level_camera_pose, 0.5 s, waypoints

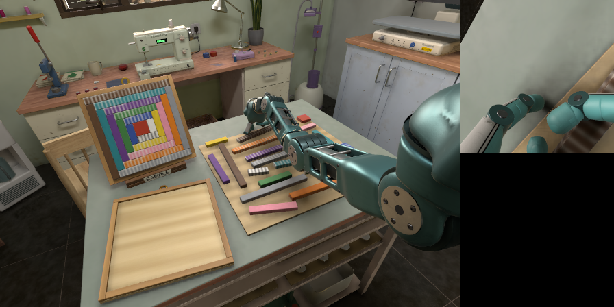R 60 568 933, -11 89 44, 47 44 -77, 10, tips 0 0 153, 17 10 113, -17 10 113. Base. Camera 583, -4 60 80, 100 7 0
R515642483489589544547544423010t500500500i500500500m500500500 B500500500

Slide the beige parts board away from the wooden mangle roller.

R519642473491593536547536419003t500500501
